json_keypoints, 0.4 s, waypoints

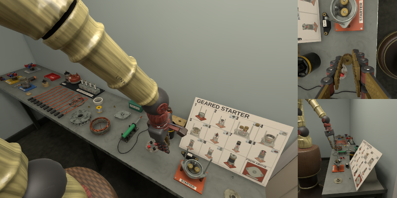R 397 -176 195, 24 -11 -96, -97 -5 -24, 20. Base. Camera 40 -297 710, 69 41 -60, 52 -85 2
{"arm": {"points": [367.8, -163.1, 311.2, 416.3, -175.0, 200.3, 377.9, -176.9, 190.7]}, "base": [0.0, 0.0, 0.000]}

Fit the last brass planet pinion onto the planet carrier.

{"arm": {"points": [435.8, -272.4, 364.1, 462.9, -279.7, 246.5, 433.2, -280.6, 243.5]}, "base": [-0.1, 0.2, 0.000]}
